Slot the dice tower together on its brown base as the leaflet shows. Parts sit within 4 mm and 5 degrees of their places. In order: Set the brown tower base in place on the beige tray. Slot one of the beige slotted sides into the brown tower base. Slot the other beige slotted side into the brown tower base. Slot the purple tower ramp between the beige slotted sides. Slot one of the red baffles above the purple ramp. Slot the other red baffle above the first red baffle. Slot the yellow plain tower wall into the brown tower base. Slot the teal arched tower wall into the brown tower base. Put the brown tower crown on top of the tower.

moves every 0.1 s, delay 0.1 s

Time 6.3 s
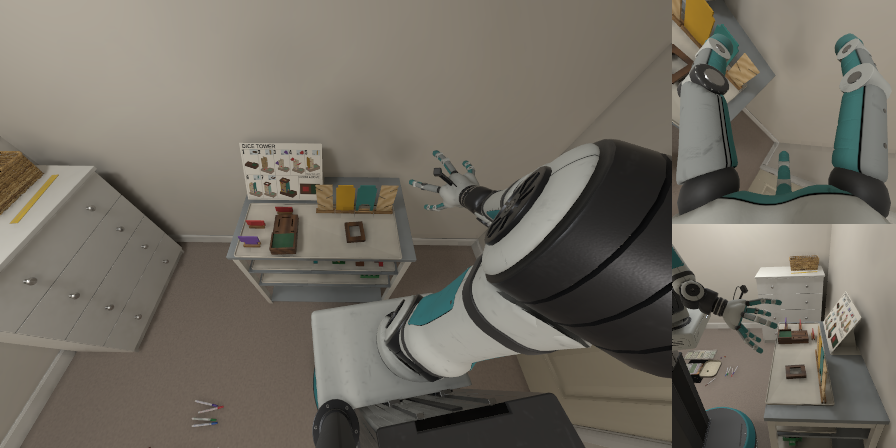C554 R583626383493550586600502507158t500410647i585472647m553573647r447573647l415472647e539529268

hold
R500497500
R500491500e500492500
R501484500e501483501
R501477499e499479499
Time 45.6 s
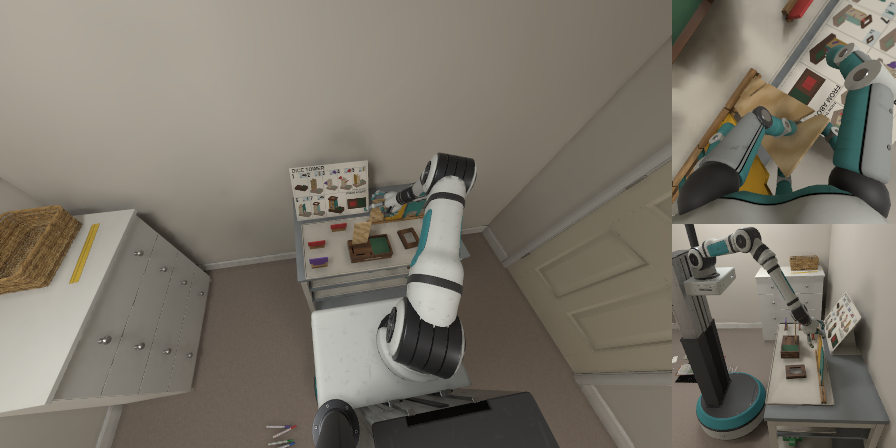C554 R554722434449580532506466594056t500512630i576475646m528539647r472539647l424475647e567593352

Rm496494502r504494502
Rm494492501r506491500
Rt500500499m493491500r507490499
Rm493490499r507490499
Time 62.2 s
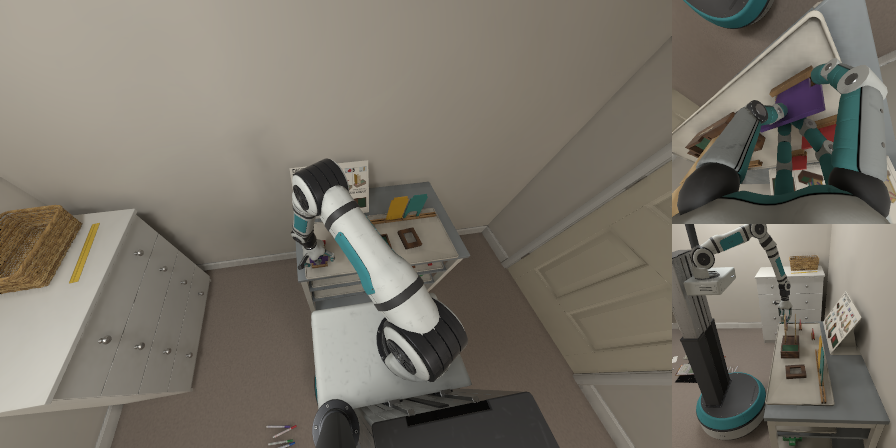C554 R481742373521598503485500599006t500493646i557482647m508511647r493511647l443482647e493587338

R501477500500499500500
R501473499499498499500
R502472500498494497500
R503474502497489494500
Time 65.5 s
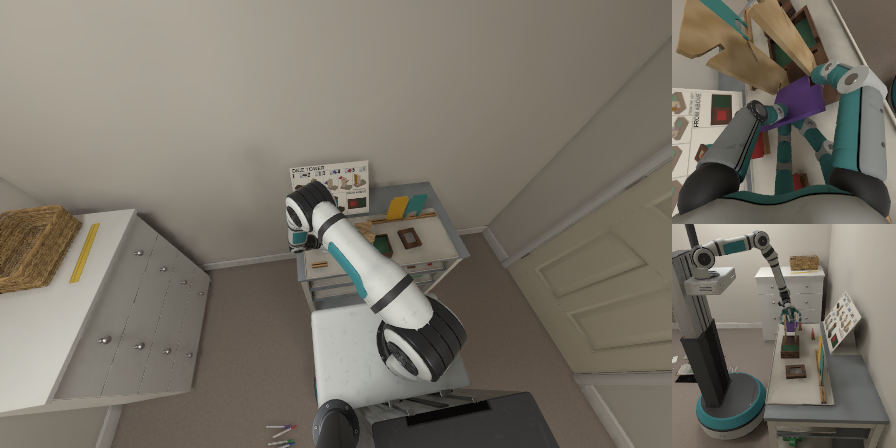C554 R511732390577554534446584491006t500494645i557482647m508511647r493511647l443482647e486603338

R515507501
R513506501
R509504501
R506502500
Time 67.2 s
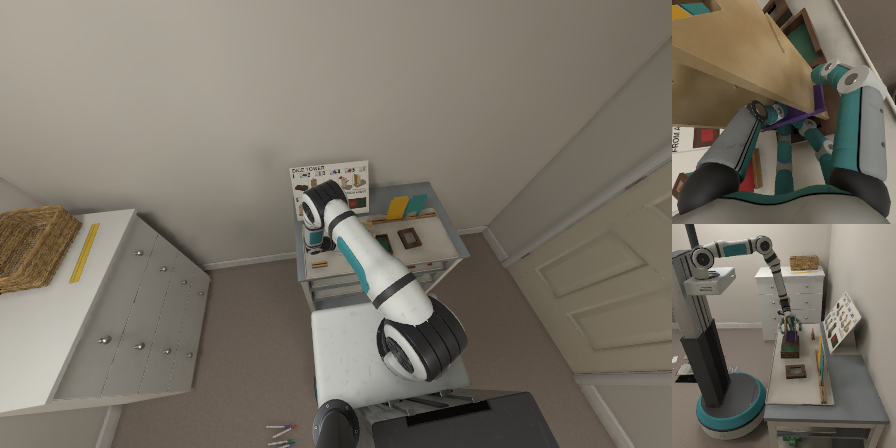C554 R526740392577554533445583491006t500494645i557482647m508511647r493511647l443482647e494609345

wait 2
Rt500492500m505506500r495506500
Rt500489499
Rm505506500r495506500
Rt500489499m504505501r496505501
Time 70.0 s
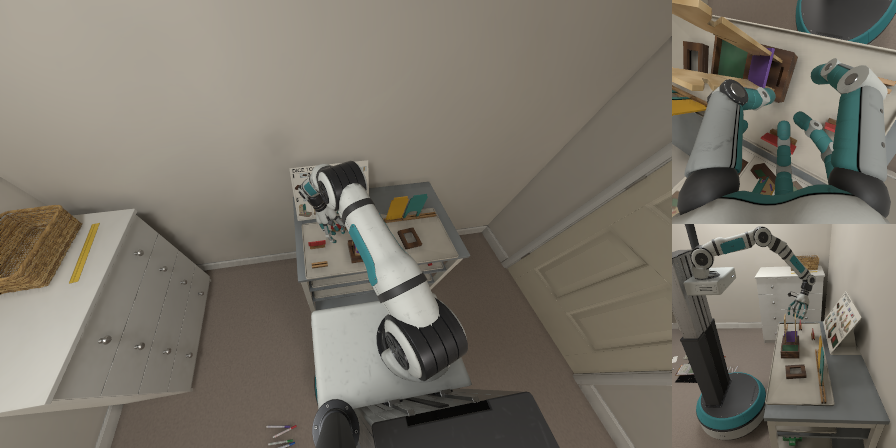C554 R503721400543586472430552549032t500470646i557482647m512517647r488517647l443482647e507597349

R516506535506530520500
R517508534508529521500
R517512531509528521500
R515516528510528520500
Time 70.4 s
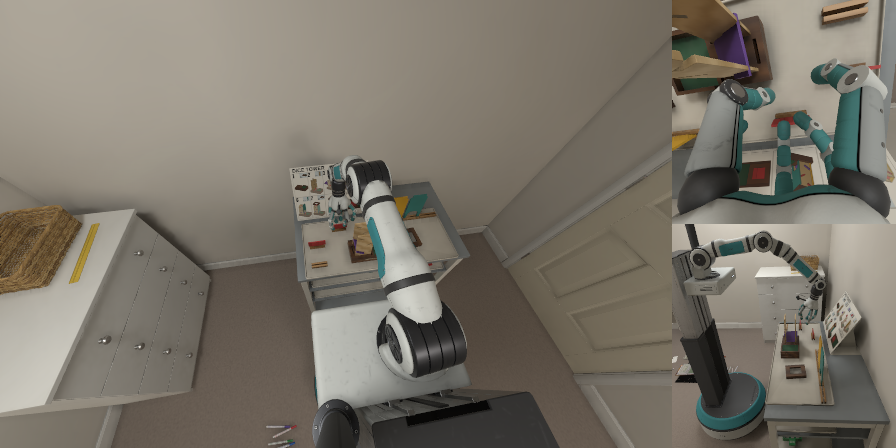C554 R507723415502595469447527580032t500470646i557482647m512517647r488517647l443482647e523601355

R510521522510525517500
R505524516508520514500
R501524509506515510500
R499521504505509506500
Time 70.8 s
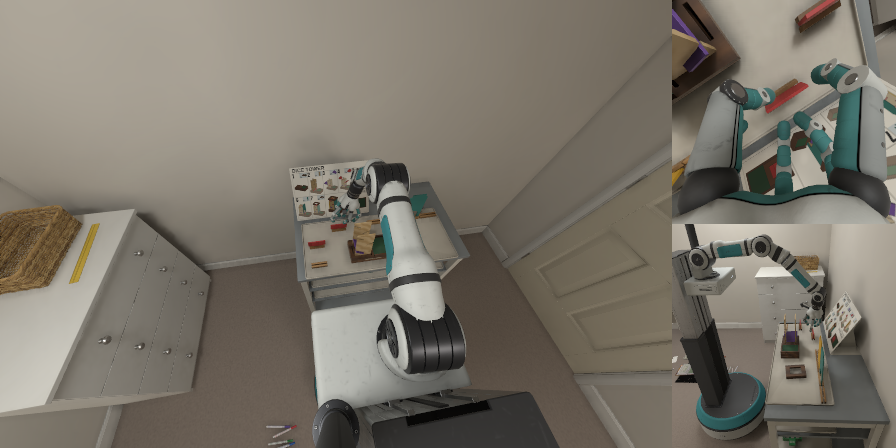C554 R509732426469594487475506597032t500470646i557482647m512517647r488517647l443482647e535605358

R498516500503504503500
R498509499
R499504499
hold
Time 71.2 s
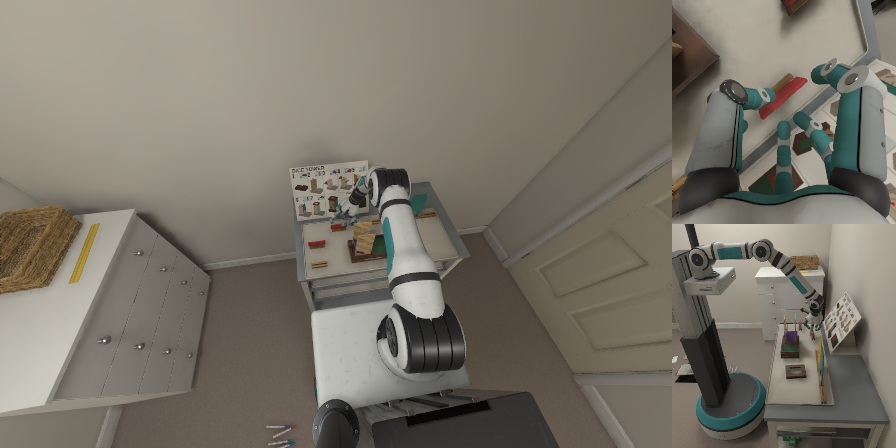C554 R508739427463593493484500599032t500470646i557482647m512517647r488517647l443482647e536610358

hold
hold
R500501499
R499505498500501500500
R496510498
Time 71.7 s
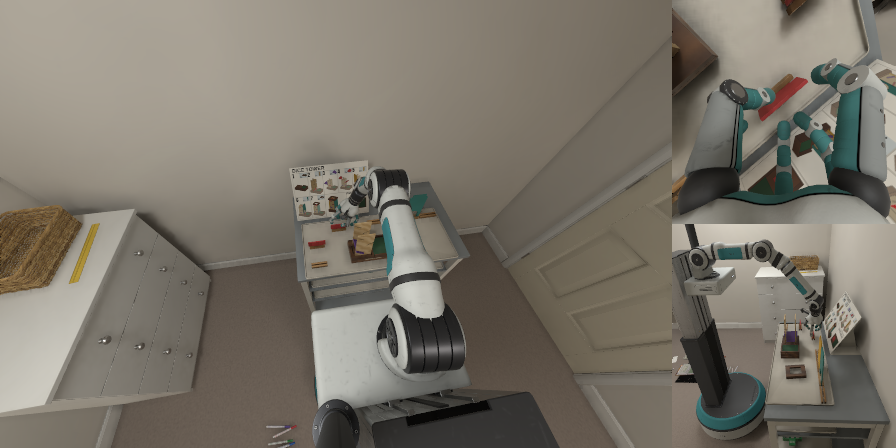C554 R508740428463593494484500599032t500470646i557482647m512517647r488517647l443482647e536610358

R494514498
R494517497
R494516498
R496512498
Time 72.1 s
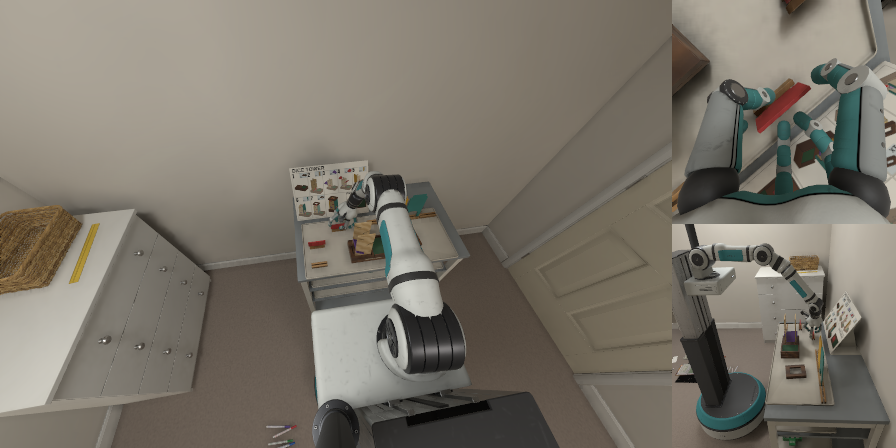C554 R506746427463593494484500599032t500470646i557482647m512517647r488517647l443482647e535616359

R498507499
R499502499
hold
hold
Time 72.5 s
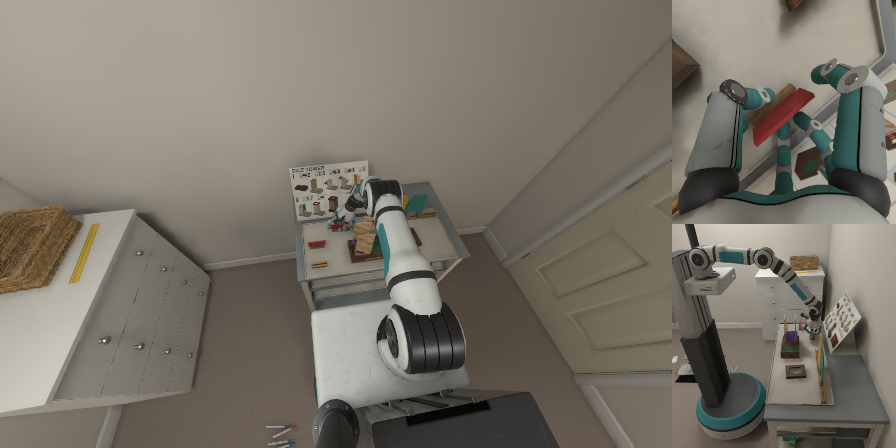C554 R504750427463593494484500599032t500470646i557482647m512517647r488517647l443482647e534620358

hold
Rt500511503i508497500m495494500r505494500l493497500
Rt500511502
Rt500511502m496494500r505494500
Rt500515497
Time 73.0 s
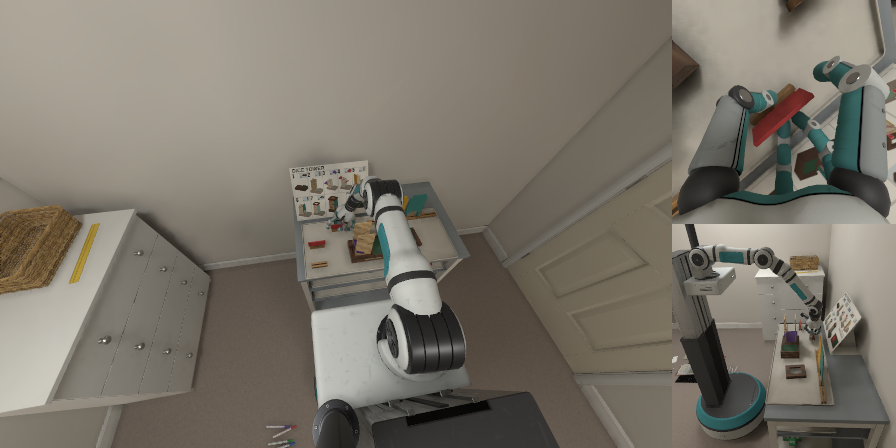C554 R504750427463593494484500599021t500477649i562480647m509513647r491513647l439480647e534620359

Rt500514497
hold
hold
Rt500506498m499498499r500499499
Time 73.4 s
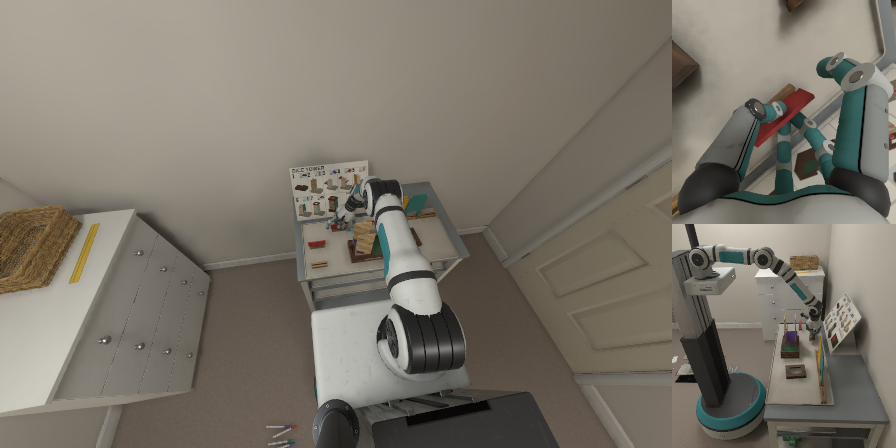C554 R504750427463593494484500599008t500491647i564479647m508511647r493511648l437479647e534620359

Rt500508497m498497498r500498498
Rt500510495m497496497r500497497
Rt500510493m497495496r500496496
Rm497493496r501494497
Rt500508493m497492496r502493497
R501496500
R501493500
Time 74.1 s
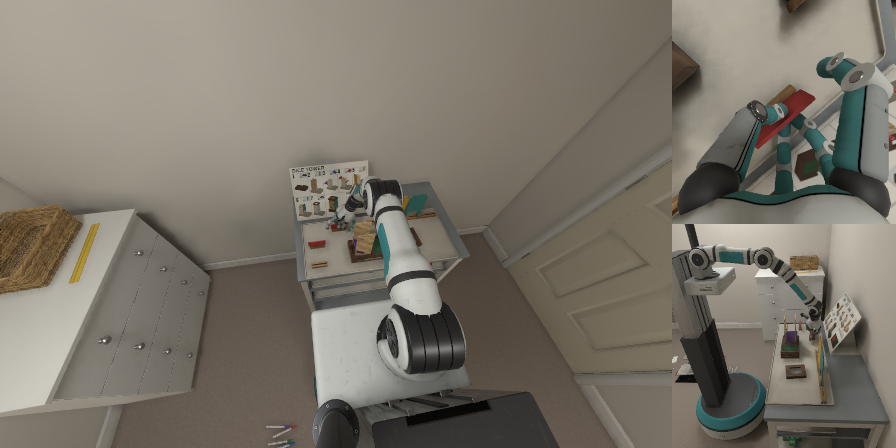C554 R504750427463593494484500599006t500493646i564479647m507511647r492511646l437479647e534620359

R501488499
R501484499
R501478499
R503474499500501500500
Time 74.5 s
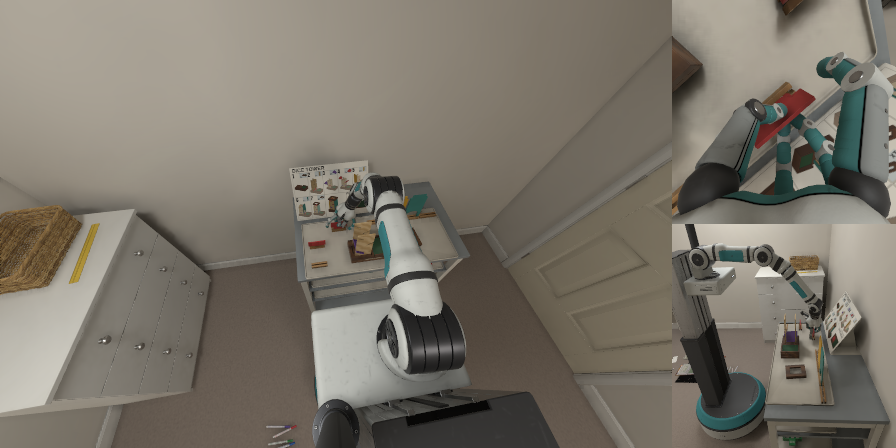C554 R504746427463593494484500599006t500493645i564479647m507510647r492510646l437479647e534615358

R510472499497505501500
R520473499494509503500
R533475500491514505500
R544478499488519507500
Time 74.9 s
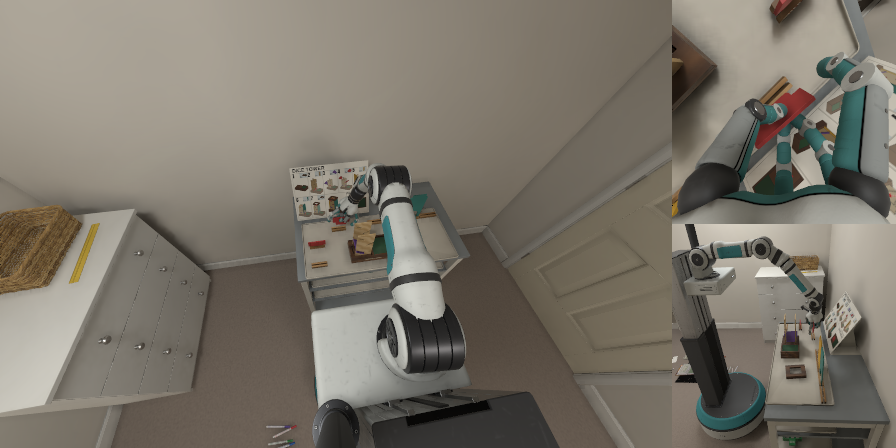C554 R508735427461592493492504600006t500493645i564479647m507510647r492510646l437479647e537605358

R553480497485523508500
R558482493483526509500
R560484489483527510500
R559485487484526511500
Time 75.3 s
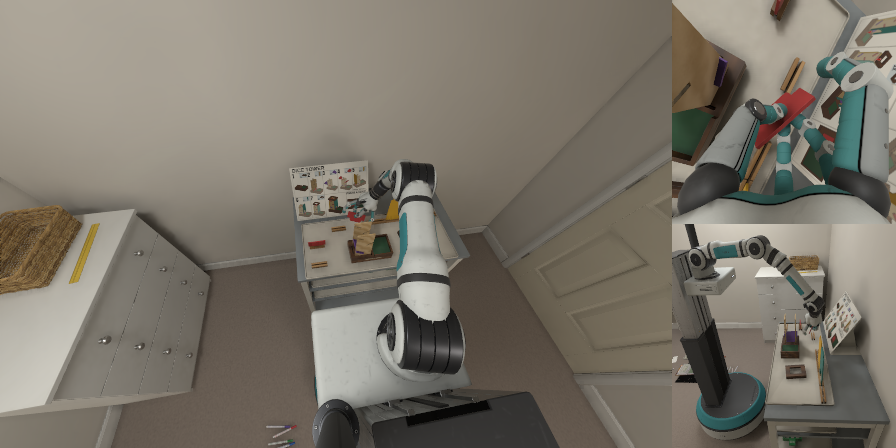C554 R529726426448585490524526594006t500493645i564479647m507510647r492510646l437479647e553603357

R557485483484526512500
R556485480484526512500
R554485475484525512500
R549486471485525513500
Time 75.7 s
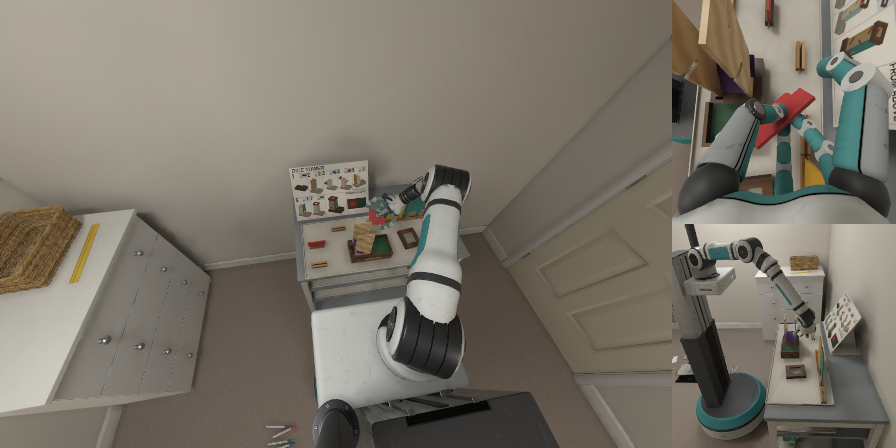C554 R554719419431572495550553568006t500493645i564479647m507510647r492510646l437479647e572603352

R536489466486525513500
R519492464486524513500
R497496466487522513500
R480500471489519512500
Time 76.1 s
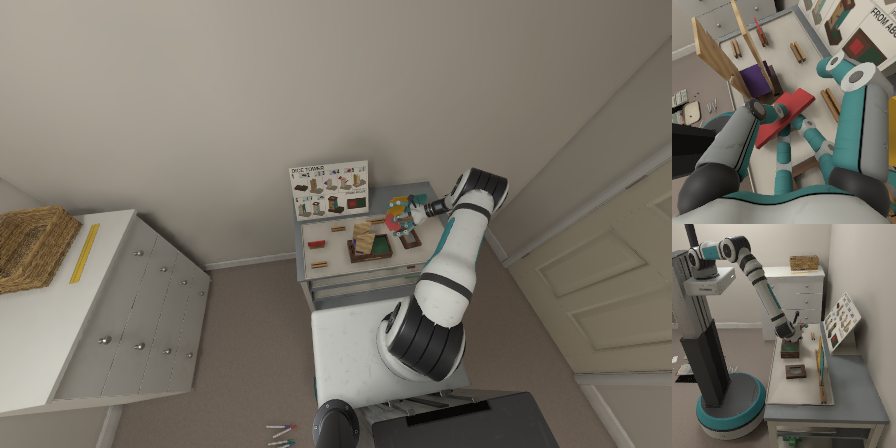C554 R569714406419557510557575533006t500493645i564479647m507510647r492510646l437479647e586599344

R470505480492515510500
R469507487495510507500
R476507492497505504500
R485505496
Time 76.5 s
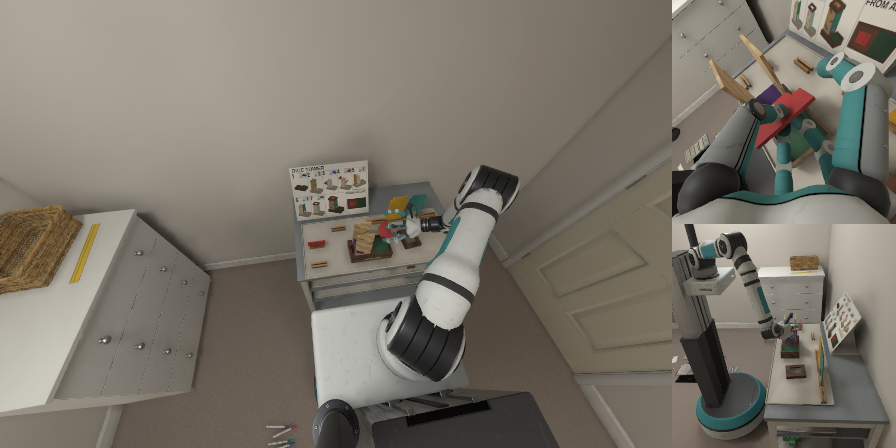C554 R559716397415547523550586510006t500493645i564479647m507510647r492510646l437479647e587596343

R492503498500501500500
R496501498
hold
hold
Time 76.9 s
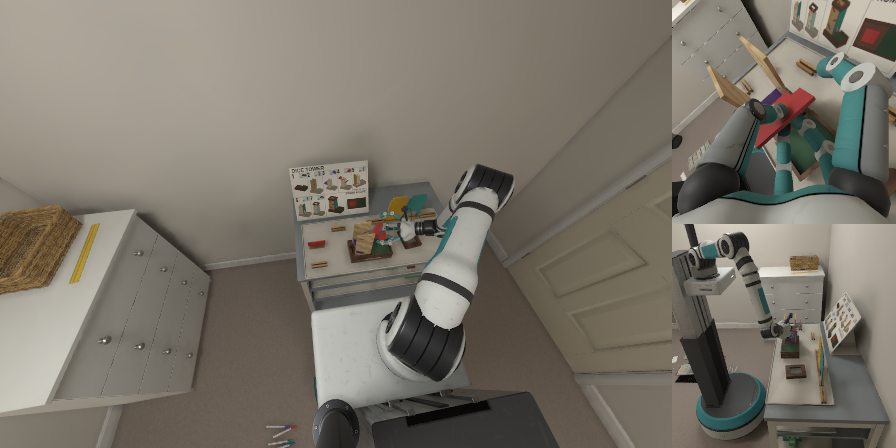C554 R554717396415546525549587507006t500493645i564479647m507510647r492510646l437479647e586596344

hold
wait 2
R498499499
hold
hold
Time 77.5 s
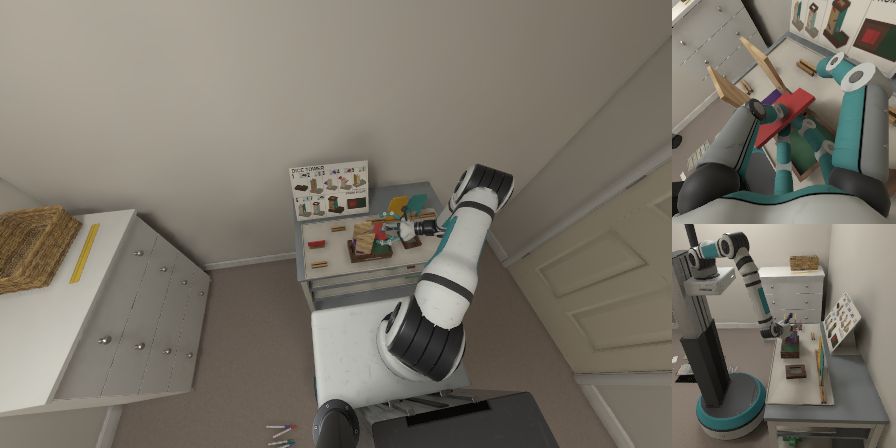C554 R554717396415546525549587508006t500493645i564479647m507510647r492510646l437479647e586596344

hold
R498499498500500498500
R496500498500500496500
R493501497499499493500
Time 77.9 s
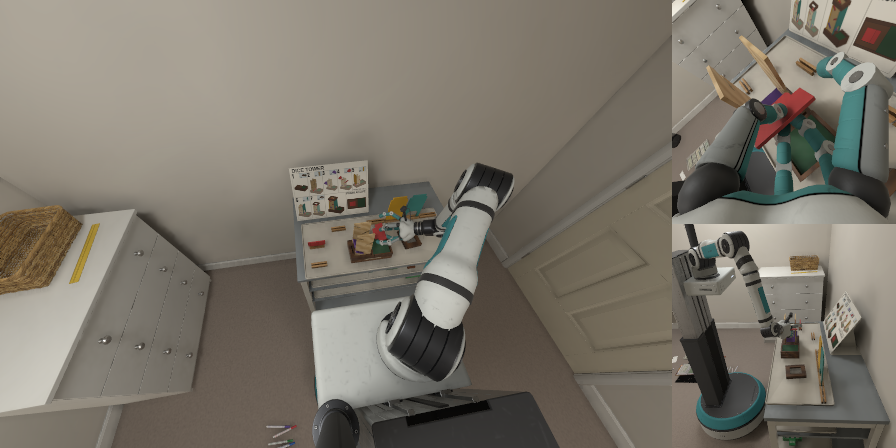C554 R554718396416548525551586507006t500493645i564479647m507510647r492510646l437479647e585595344

R492502497499499491500
R490502497500500493500
R488504497500500496500
R488505497
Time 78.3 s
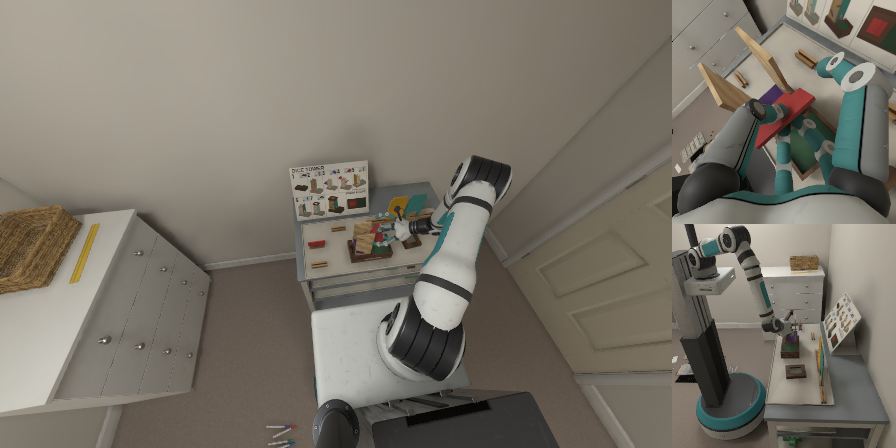C554 R550719395421556524559580507006t500493645i564479647m507510647r492510646l437479647e581590345

R490505498
R493504497
R495502498
R497501499
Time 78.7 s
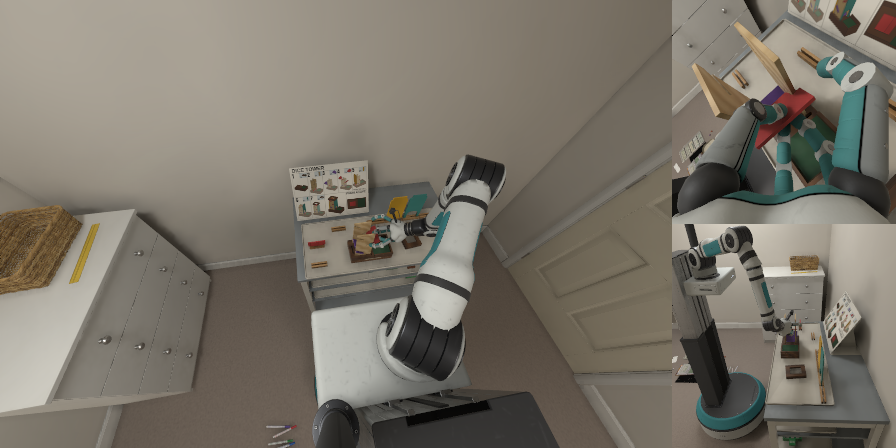C554 R546722395421557523560580507006t500493645i564479647m507510647r492510646l437479647e579591346

hold
hold
hold
R497500498
R494502498
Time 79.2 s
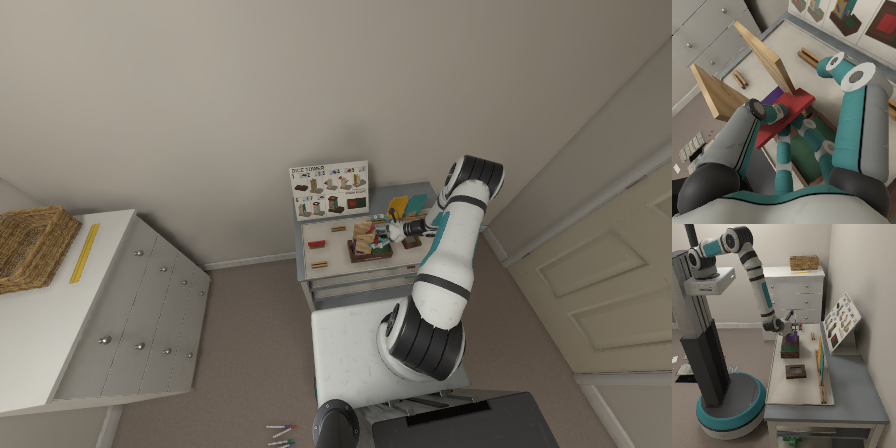C554 R546722395421557523560580507006t500493645i564479647m507510647r492510646l437479647e579591347

R490504497
R488506497500500499500
R489506497
R490505498
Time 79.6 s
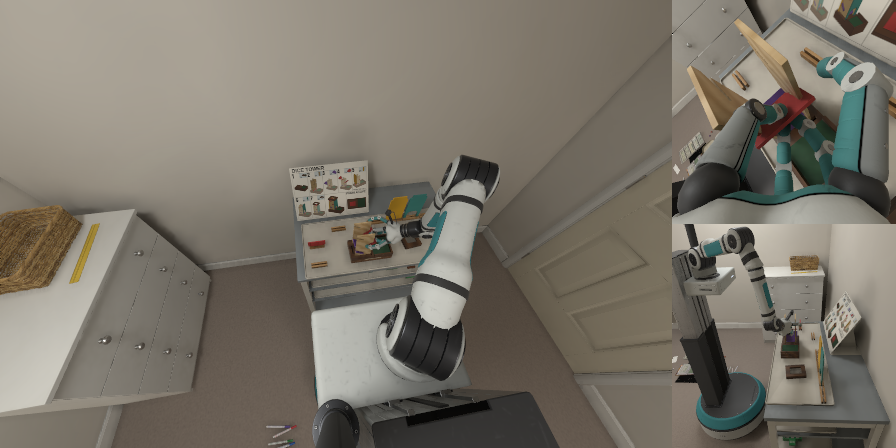C554 R542724394421557523560580507006t500493645i564479647m507510647r492510646l437479647e577592348

R493503498
R496501498
hold
hold
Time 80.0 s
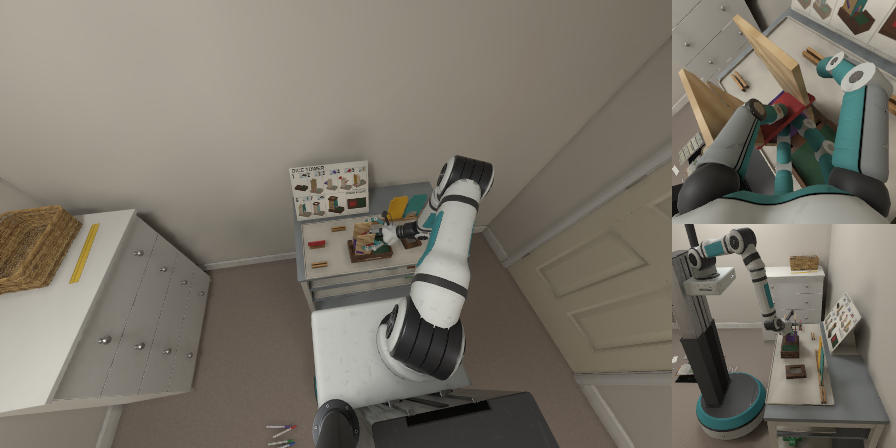C554 R539726394422558523561579507006t500493645i564479647m507511647r492510646l437479647e575593349

R499500499t500493501m504506500r496506500
Rt500489499m505506500r495506500
Rm505506500r495506500
Rt500489498m504505500r496505500
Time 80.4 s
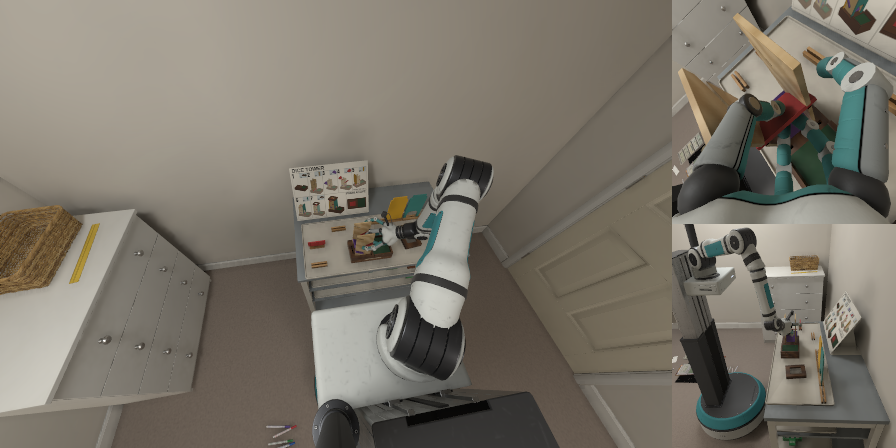C554 R539726394422558523560579507017t500486644i564479647m510514646r489514646l437479647e575593349

Rt500485502m502502501r499502501
Rt500488503r500500501
Rm500499501
Rm499499500r501499500
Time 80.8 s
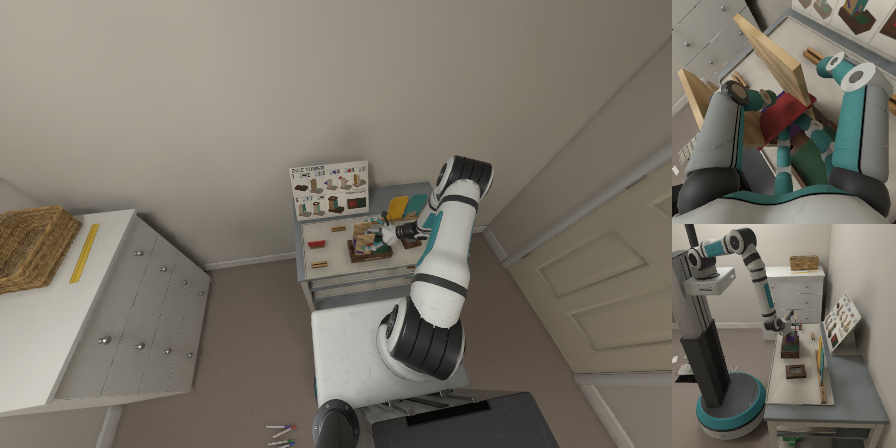C554 R539726394422558523560579507032t500471646i564479647m513518647r487517647l437479647e575593349

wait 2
R503497498
R506494497
R511491496
R516487494
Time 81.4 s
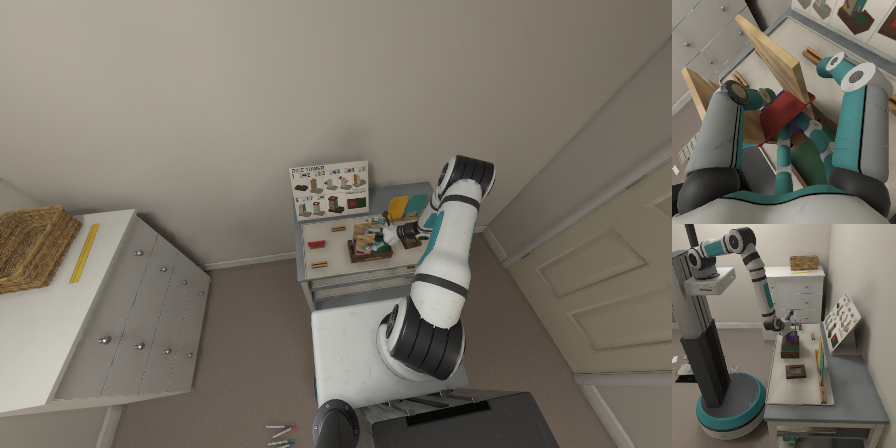C554 R540725393422558523561579507031t500470646i564479647m512517647r488516647l437479647e576592348

R522483492
R527479491
R527475491500498499500
R524471492499495498500
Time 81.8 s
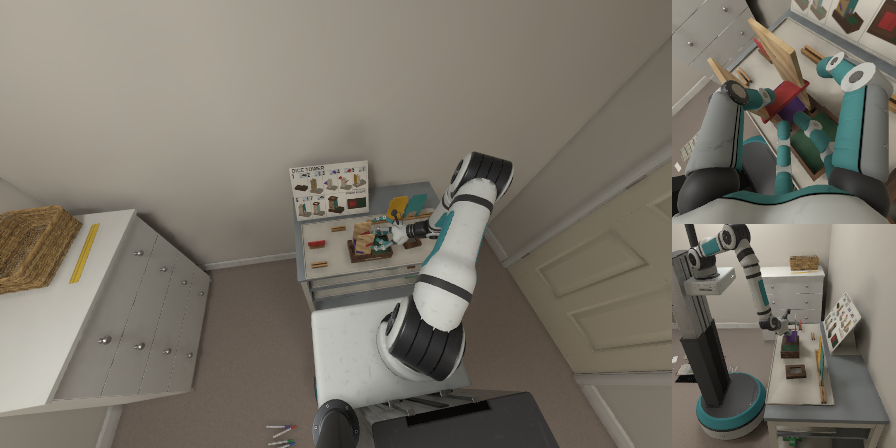C554 R549718391422558524561579507031t500470646i564479647m512517647r488516647l437479647e581587344

R515465494498490495500
R503460497497485492500
R483458500496479489500
R465461503496474486500
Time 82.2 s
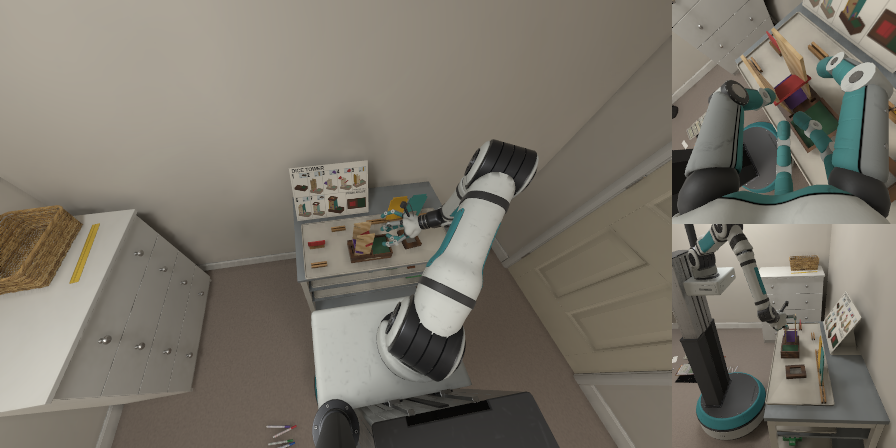C554 R556704388424564512565575514031t500470646i564479647m512517647r488517647l437479647e579574338

R450471507497472485500
R441481508498471485500
R436491508500471485500
R435499508502472485500
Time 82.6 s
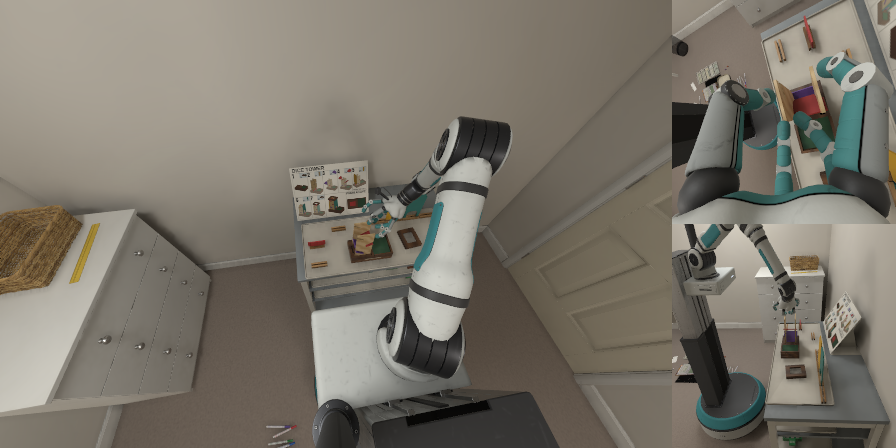C554 R537691390442579480569561538031t500470646i564479647m512517647r488516647l437479647e558563339

R436507508504472485500
R437512508506472486500
R438517507508472487500
R440523506509472487500
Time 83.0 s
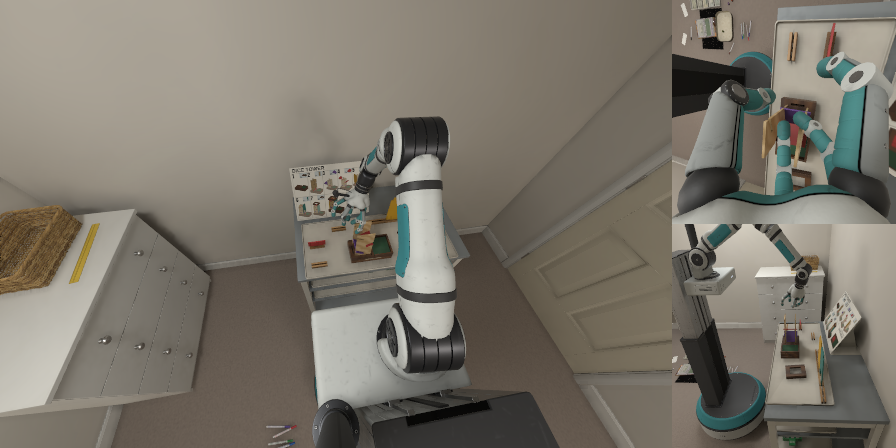C554 R510694393474590466558543569031t500470646i564479647m512517647r488516647l437479647e535566342

R444528506510472488500
R448534506511472490500
R456541504513472491500
R464546503514473492500
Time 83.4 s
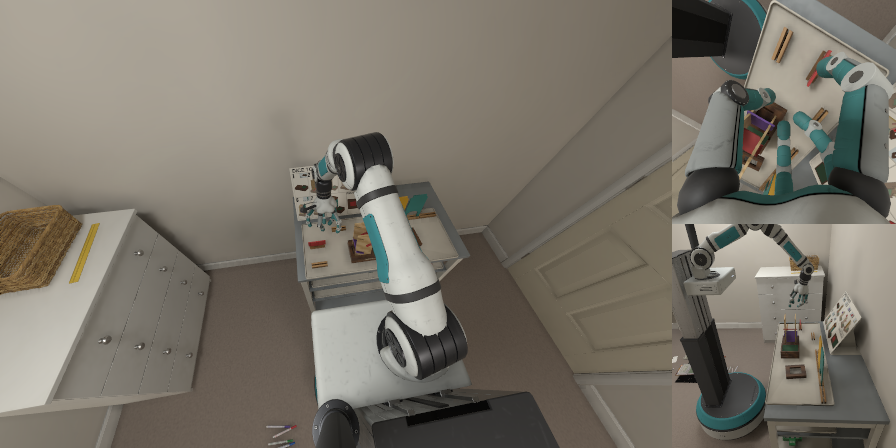C554 R486707397504597475528523593031t500470646i564479647m512517647r488516647l437479647e512577343

R474549502513476494500
R485548501511480496500
R495541501508486498500
R501532500505491500500
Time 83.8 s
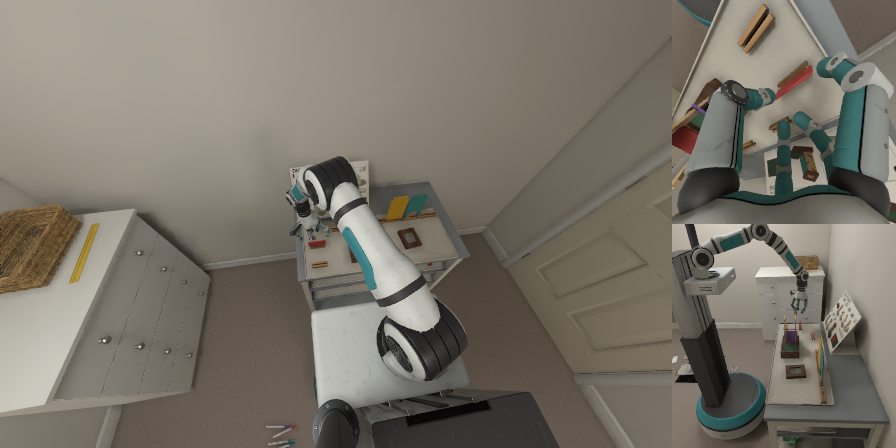C554 R474728399520598497493504600031t500470646i564479647m512517647r488516647l437479647e498591342

R504521500503495500500
R504511500
hold
R502500499
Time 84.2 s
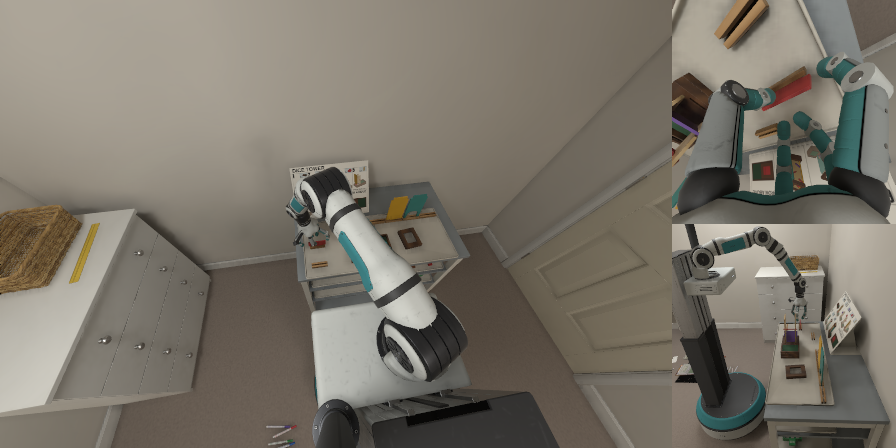C554 R474739400521598504484500599031t500470646i564479647m512517647r488516647l437479647e496598343

hold
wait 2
R502499499
R503499499
hold
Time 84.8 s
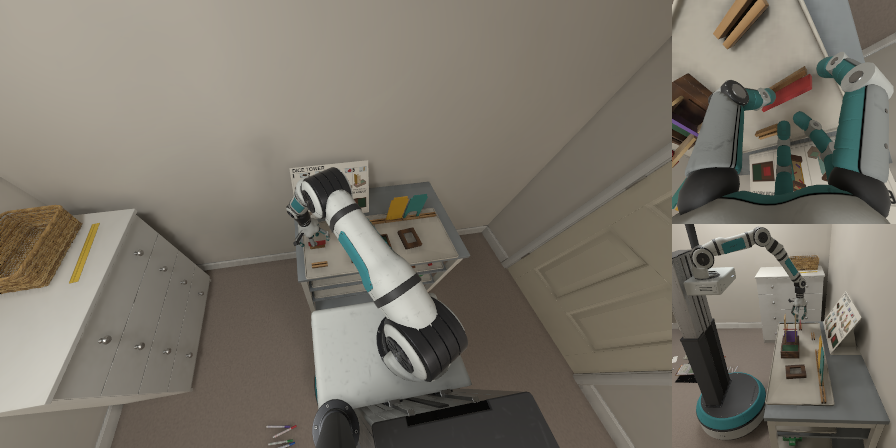C554 R474739399521598504484500599031t500470646i564479647m512517647r488516647l437479647e496598343

hold
hold
Ri492503500l507503500
hold
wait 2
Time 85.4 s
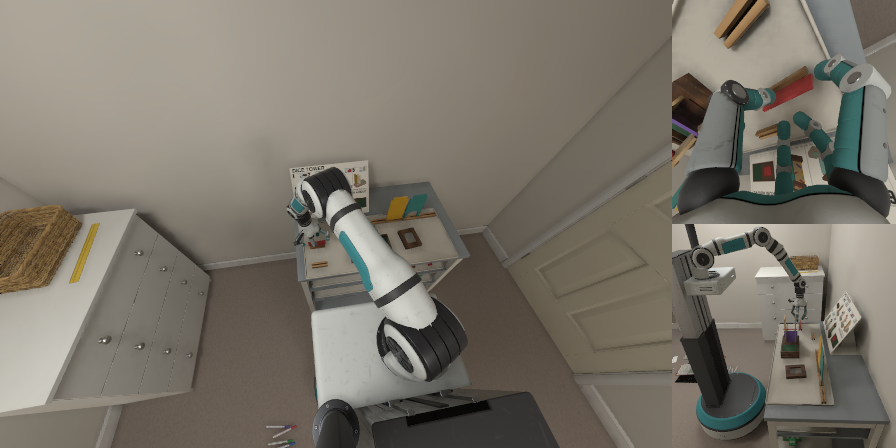C554 R475739400521598504484500599031t500470646i559481647m512517647r488516647l441481647e496598343

hold
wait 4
R502502499
R503505499
R504511500
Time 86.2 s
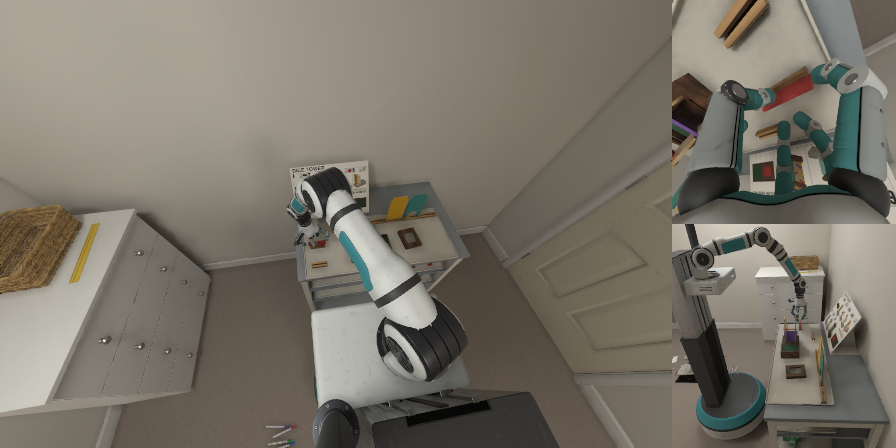C554 R475740400521598504484500599031t500470646i557482647m512517647r488516647l443482647e496598343

R505515500
R505517500
R504516500
R504512500
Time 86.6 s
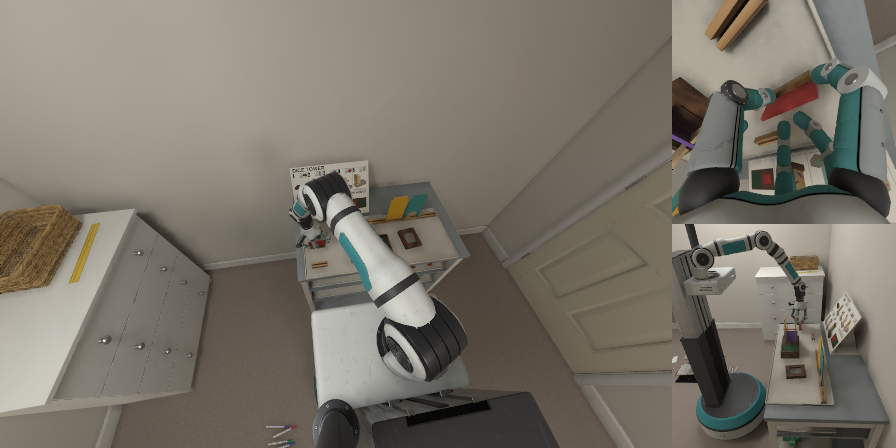C554 R476746400521598504485500599031t500470646i557482647m512517647r488516647l443482647e496603345

R503507500
hold
hold
hold
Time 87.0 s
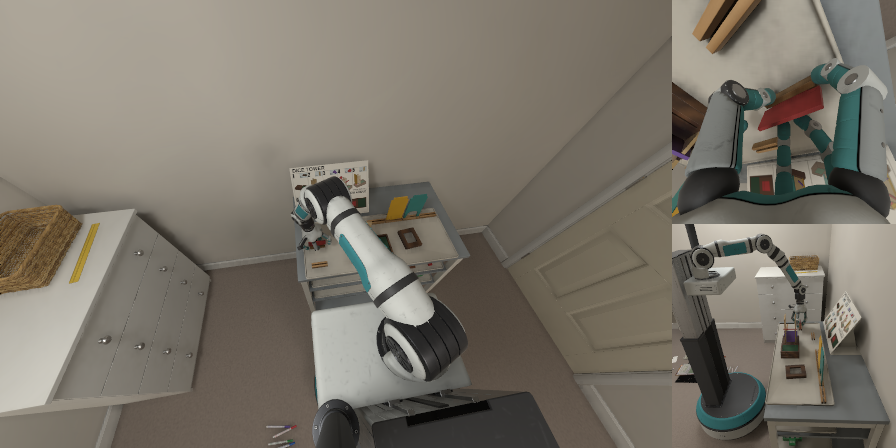C554 R477750400521598504484500599031t500470646i557482647m512517647r488516647l443482647e496607345

R501499499
Rt500510501m496493500r505494500
Rt500511502
Rt500511502r504494500
Rt500513500m497497499
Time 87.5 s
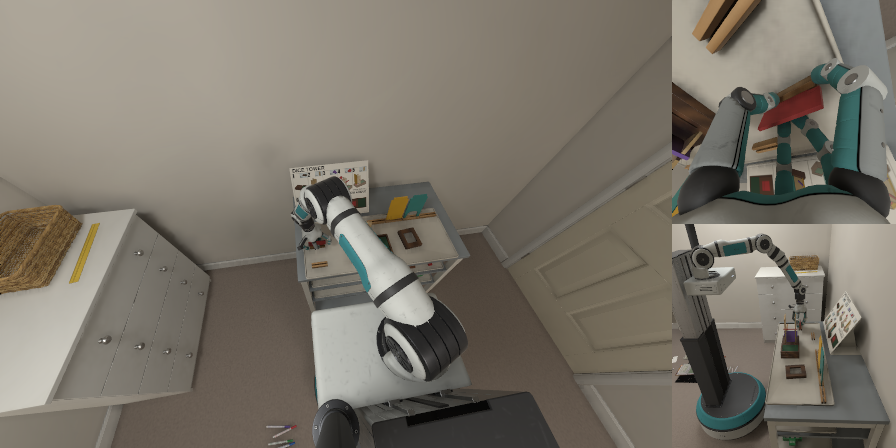C554 R477750400521598504484500599018t500479648i557482647m509512648r491512647l443482647e496607345

Rt500514497
hold
hold
Rt500506497m500499499r501499499
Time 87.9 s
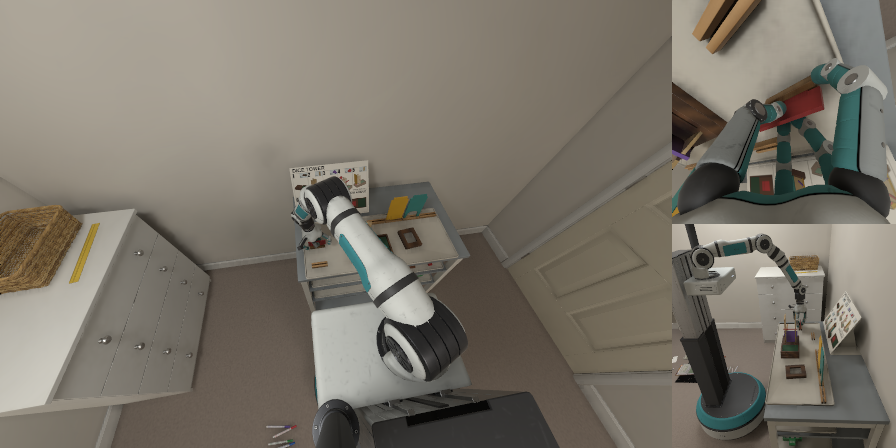C554 R477750400521598504484500599007t500491647i557482647m507511647r492511647l443482647e496607345

Rt500508496m500498499r502498498
Rt500509495m499497499r502497498
Rt500510494m499495498r503496497
Rr503494497
Rm498493497r503493497
hold
R501496499
R501493499
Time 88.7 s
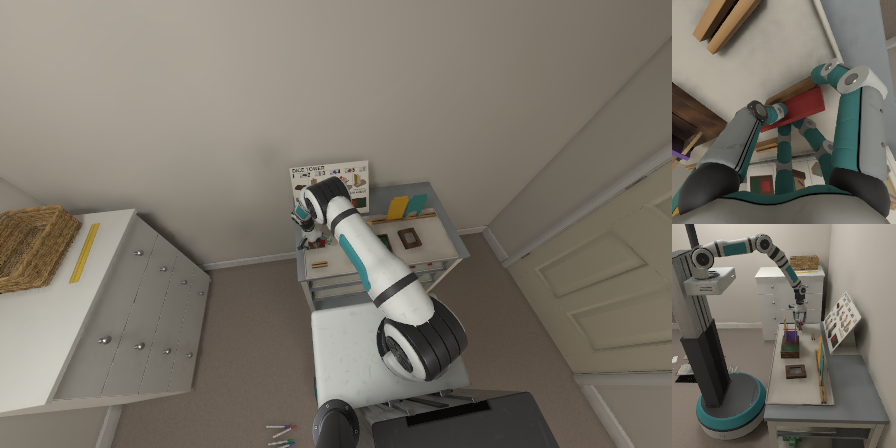C554 R477750400521598504484500599006t500493646i557482647m507511647r493511647l443482647e496607345

R501489499
R501484499499500500500
R501477499
R501472499499499499500
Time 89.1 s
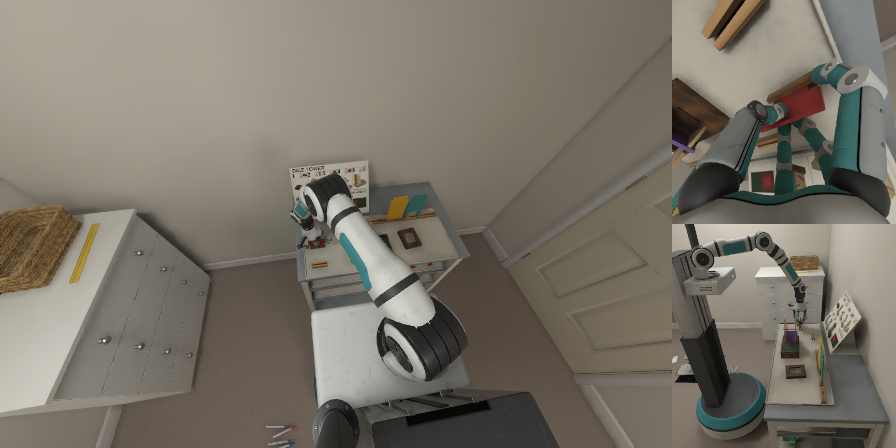C554 R477746400521598503484500599006t500493646i557482647m508511647r493511647l443482647e497603345

R502469499498495497500
R503468497497489494500
R504468496494482491500
R507468495492477487500
